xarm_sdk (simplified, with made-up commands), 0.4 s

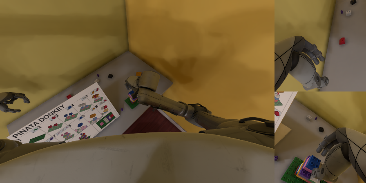R 441 7 162, -1 1 -100, 80 60 0, 42, tips 14 21 133, 25 80 135, 6 79 134, -11 46 63. L 385 664 160, 0 0 -100, -96 27 0, 42, tips 14 -21 134, 26 -79 135, 7 -80 135, -11 -44 71. Base. Camera 119 -2 712, 50 -4 -87, -7 -100 0
right.set_servo_cartesian([441.5, 7.2, 161.8, 179.9, -0.9, 126.6])
right.set_gripper_position(343)
right.move_thumb(13.8, 21.4, 133.3)
right.move_index(25.2, 79.6, 135.1)
right.move_middle(6.4, 79.3, 134.5)
right.move_ring(-11.5, 45.5, 62.7)
left.set_servo_cartesian([384.5, 664.1, 160.1, -179.9, -0.1, -105.7])
left.set_gripper_position(344)
left.move_thumb(13.8, -21.4, 133.8)
left.move_index(26.0, -79.4, 135.5)
left.move_middle(7.0, -79.7, 134.8)
left.move_ring(-10.6, -43.6, 71.4)
base.move(0.0, 0.0, 0.0)

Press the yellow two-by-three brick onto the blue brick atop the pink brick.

right.set_servo_cartesian([513.6, -12.9, 194.6, 180.1, -0.7, 135.2])
right.set_gripper_position(488)
right.move_thumb(12.1, 13.1, 134.3)
right.move_index(25.3, 88.3, 135.3)
right.move_middle(6.4, 89.3, 135.5)
right.move_ring(-10.5, 44.2, 70.0)
left.set_servo_cartesian([384.8, 664.1, 159.8, -179.9, -0.1, -105.7])
left.set_gripper_position(347)
left.move_thumb(13.3, -21.6, 133.8)
left.move_index(26.0, -79.7, 135.3)
left.move_middle(6.9, -79.5, 135.1)
left.move_ring(-10.5, -43.6, 70.6)
base.move(0.0, 0.1, 0.0)
